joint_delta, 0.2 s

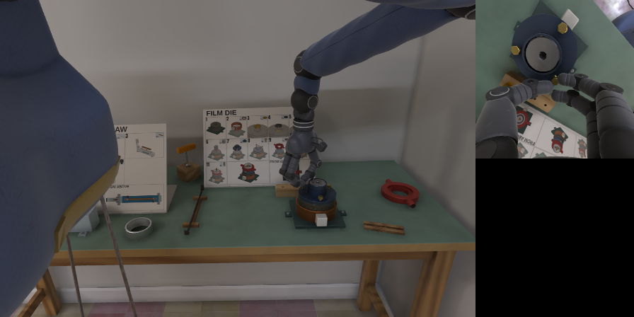R joints 81 63 -107 102 -67 -10 -4, 657 -481 922, -1 -1 -100, -67 74 0, 1, tips 0 -14 159, 15 13 161, -15 5 157. Torso joints 910. Base. Camera -254 -434 1410, 90 15 -41, 15 -99 -4

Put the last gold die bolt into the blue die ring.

R498500500498503499499499t500505497i500491496m500501500 B500500500
